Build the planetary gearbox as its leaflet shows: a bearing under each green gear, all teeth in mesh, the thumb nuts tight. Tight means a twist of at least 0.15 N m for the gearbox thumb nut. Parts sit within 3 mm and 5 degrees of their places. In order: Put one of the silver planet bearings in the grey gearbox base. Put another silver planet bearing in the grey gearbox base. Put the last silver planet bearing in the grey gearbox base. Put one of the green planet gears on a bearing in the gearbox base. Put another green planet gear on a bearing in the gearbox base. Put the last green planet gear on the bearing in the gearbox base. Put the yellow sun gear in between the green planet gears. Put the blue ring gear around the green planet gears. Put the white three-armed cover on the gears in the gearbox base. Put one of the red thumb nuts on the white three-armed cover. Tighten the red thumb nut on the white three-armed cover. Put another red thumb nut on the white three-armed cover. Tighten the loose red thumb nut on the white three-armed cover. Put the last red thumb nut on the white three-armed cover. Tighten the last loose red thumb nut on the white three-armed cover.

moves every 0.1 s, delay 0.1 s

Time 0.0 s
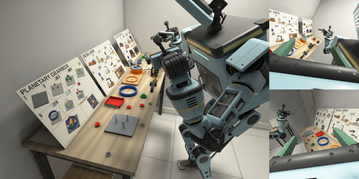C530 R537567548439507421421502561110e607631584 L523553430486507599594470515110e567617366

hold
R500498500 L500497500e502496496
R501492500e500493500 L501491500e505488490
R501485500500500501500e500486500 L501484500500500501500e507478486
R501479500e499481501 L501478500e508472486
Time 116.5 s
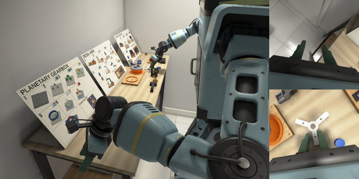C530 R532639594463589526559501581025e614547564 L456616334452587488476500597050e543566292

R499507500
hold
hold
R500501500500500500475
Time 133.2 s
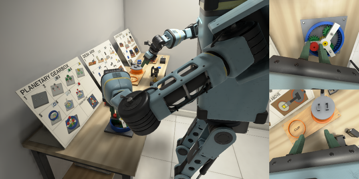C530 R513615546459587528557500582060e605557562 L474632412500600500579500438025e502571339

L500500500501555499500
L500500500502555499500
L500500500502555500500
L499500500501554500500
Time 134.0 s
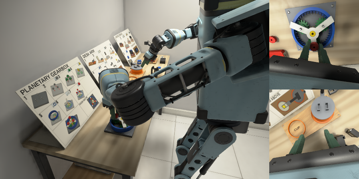C530 R514615546459587528557500582060e605557562 L474632412500600500436500423025e497562339

L499499500501516500500
L499499500501505500500
hold
hold
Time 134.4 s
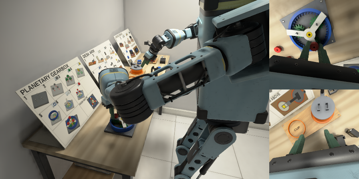C530 R513615546459587528557500582060e605557562 L474632412500600500421500438025e497561339

L499499500500491500515
L499499500500480500510
L500500500500465500500e505509499
L501501500500452500500
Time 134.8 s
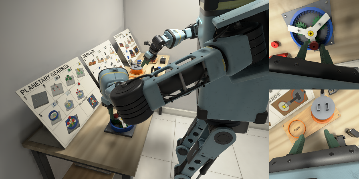C530 R513615546459587528557500582060e605556562 L473631412500600500435500424035e497561339

L501501500499445500500
L500500500499444500500
L500500500499444500500
L500500500499444500500
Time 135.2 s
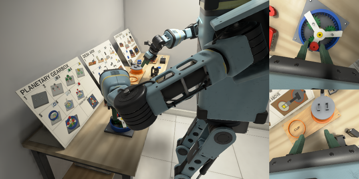C530 R513615546459587528557500582060e605556562 L473632412500600500510500401035e499566339

L500500500499444500500
L500500500500444500500
L500501500499444500500
L500501500499444500500e508515502
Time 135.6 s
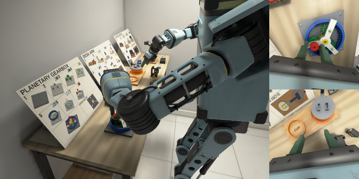C530 R513615546459587528557500582060e605556562 L473632412500600501580500440035e501570339

L500500500499444500500
L501500500499444500500
L500499501499444500500
L500500500499444500500
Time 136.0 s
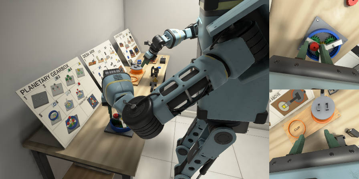C530 R513615546459587528557500582060e605557562 L473631412500600501598499519035e504576340

L500501500499444500500
L500501500499444500500
L500500500499444500500e511516507
L500500500499444500500
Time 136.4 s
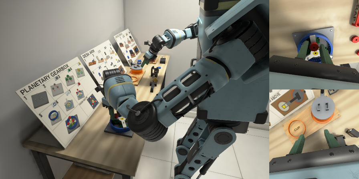C530 R513615546459587528557500582060e605556562 L473632412501600501551499586035e508581342

L501501500499444500500
L500500500498444500500
L500500501498444500500
L500500500499444500500e514516512
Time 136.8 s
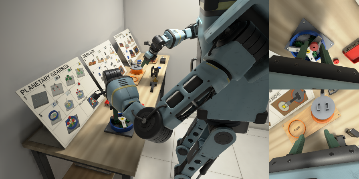C530 R513615546459587528557500582060e605557562 L473632412501600501471500596035e513587345

L500500500499445500500
L500500500499445500500
L500500500499444500500
L501501500499446500500
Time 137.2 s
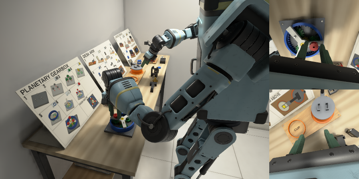C530 R513615546459587528557500582060e605556562 L473631412500600501410500543035e519594350

L500501500499457500500e508507509
L500500501499471500478e498498500
L499500500499492500500e488490489
L499500500500513500500e481483482
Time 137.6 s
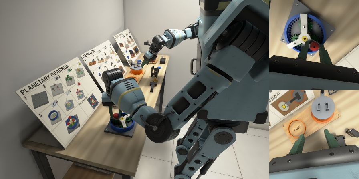C530 R513615546459587528557500582060e605556562 L473632412500600501401500490026e522596354

L500500499501535500500e474473475
L500500499501549500500
L499500499500555500500
L499500499500557500500
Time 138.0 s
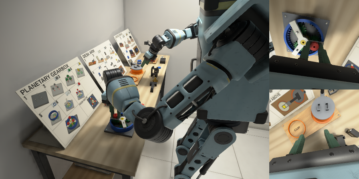C530 R513615546459587528557500582060e605556562 L474632412500600501409500542025e513588345

L499500499501558500500
L499500499501558500500
L498500499502557500500
L498500500502557500500
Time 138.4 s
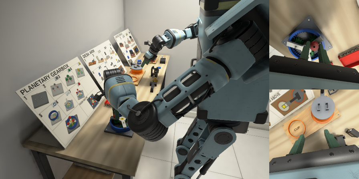C530 R514615546459587528557500582060e605557562 L474632412501600500470500596025e508581342

L498500500502557501500
L498500500502558501500
L498499501502558500500
L498499501502557500500
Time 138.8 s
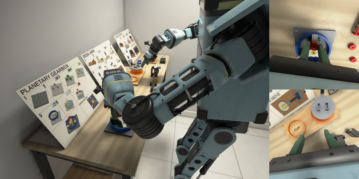C530 R514615546459587528557500582060e605557562 L474632411500600500551500586025e504575340

L498499501502557500500
L498499501502557500500
L499499502502557500500
L499499502502558500500
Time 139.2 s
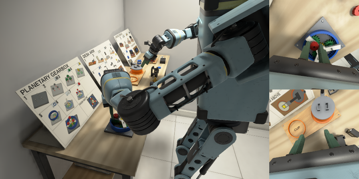C530 R514615546459587528557500582060e605557562 L474632411500600500598500521025e501570339

L499499502502558500500
L499499502502558500500
L500499502501557500500
L500499502501557500500
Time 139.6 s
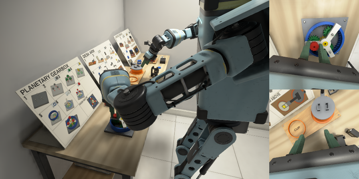C530 R513615546459587528557500582060e605556562 L473632411500600500581500441025e499566339

L500499502502557500500
L500499501502557500500
L501499501501556500500
L501499501501556500500
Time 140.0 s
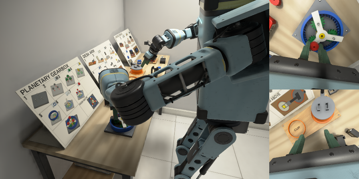C530 R513615546459587528557500582060e605557562 L473632412500600500511500401025e497562339

L501499501501557500500
L501499500501554499500
L501499500501544499500
L500499500501531500500
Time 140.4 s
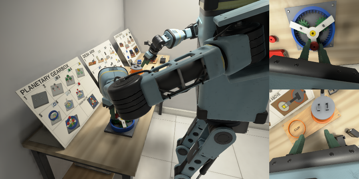C530 R513615546459587528557500582060e605557562 L473632412500600500436500423025e495558340

L500499500501516500500
hold
L500499499500501500500
hold
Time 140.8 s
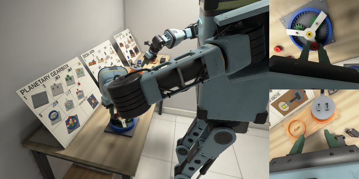C530 R513615546459587528557500582060e605557562 L473632412500600501422500438025e495557340

L500499499500498500514
L500499499500491500509
L500499500500481500500
L500500500499465499500
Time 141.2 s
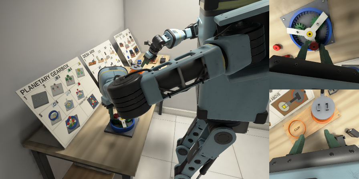C530 R513615546459587528557500582060e605556562 L473632412500600501427500431034e495557339

L500500500499452499500
L501501500499446500500
L500500500499444500500
L500500500499443500500
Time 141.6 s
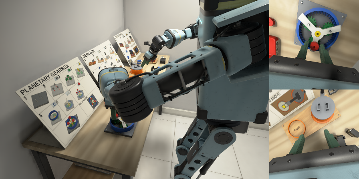C530 R513615546459587528557500582060e605557562 L474632412500600500489500401034e496560339

L500500500499443500500
L501501500499444500500
L500500500499444500500
L500500500499444500500
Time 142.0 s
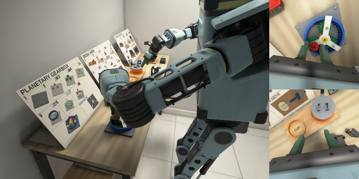C530 R513615546459587528557500582060e605557562 L474632412501600500567500425034e498564339

L500500500499444500500
L500501500499445500500
L500500500499444500500
L500500500499444501500
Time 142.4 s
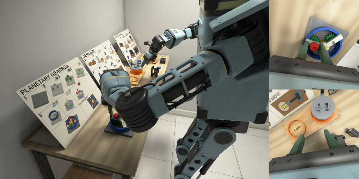C530 R513615546459587528557500582060e605557562 L473632412501600500600499498034e500568339

L500500500499444500500
L500500500499444500500
L500500500499444500500
L500500500499444500500
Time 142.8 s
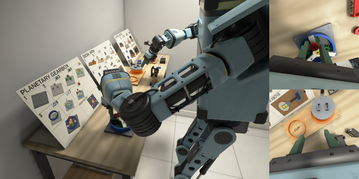C530 R513615546459587528557500582060e605557562 L473632412500600501568499573034e502572340

L500500500499444500500
L500501500499444500500
L500500500499444500500
L500500500499444500500
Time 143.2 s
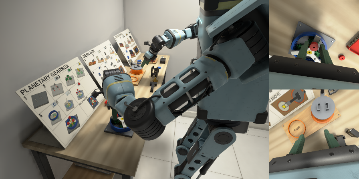C530 R513615546459587528557500582060e605556562 L473632412500600501492499600034e506577341

L500500500499444500500
L501501500499444500500
L500500500499444500500
L500500501499444500500
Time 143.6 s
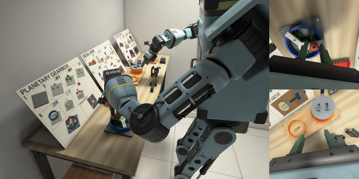C530 R513615546459587528557500582060e605556562 L474632412500600501421499561034e510583342

L500500500499446500500
L501501500499457500500
L500500500499471500478
L500500500500493500500
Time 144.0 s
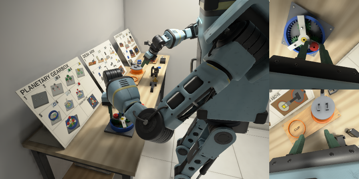C530 R513615546459587528557500582060e605557562 L474632412500600501400500495033e514588346

L500500500500514500500
L500500500500534500500
L500500500500548500500
L500500500501555500500
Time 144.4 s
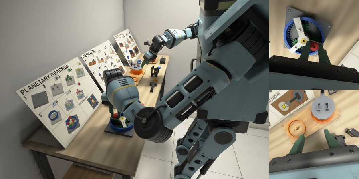C530 R513615546459587528557500582060e605556562 L474632412500600500403500524025e513587345

L499500500501556500500
L499500500501556500500
L499500500501556500500
L499500500501556500500
